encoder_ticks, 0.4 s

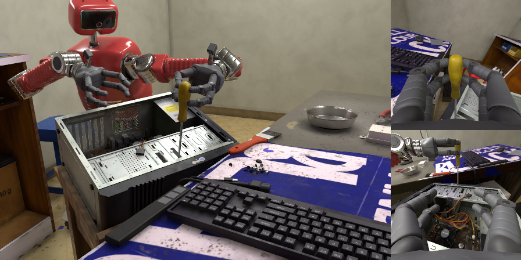R joints 108 -18 -66 67 67 -39 103, 584 411 867, 22 93 -31, 96 -27 -13, 70, tips 18 -43 146, 18 43 147, -18 43 147, -18 -43 147. L joints 72 94 -36 79 -47 29 -120, 674 683 908, 98 -9 -17, -5 -98 21, 20, tips 18 17 145, 18 -18 145, -18 -17 146, -18 17 146. Torso joints 99. Camera 1417 1043 1104, -86 -39 -33, -41 91 -2
3273,1844,1296,2812,2814,1601,3224,70,18,-43,146,18,43,147,-18,43,147,-18,-43,147,2867,3116,1636,2941,1514,2374,681,20,18,17,145,18,-18,145,-18,-17,146,-18,17,146,99

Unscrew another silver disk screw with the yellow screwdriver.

3273,1843,1296,2811,2815,1602,3222,71,18,-44,147,18,43,147,-18,43,147,-18,-43,147,2792,3152,1674,3004,1361,2297,864,5,18,-9,132,19,19,124,-17,21,124,-17,-20,124,99
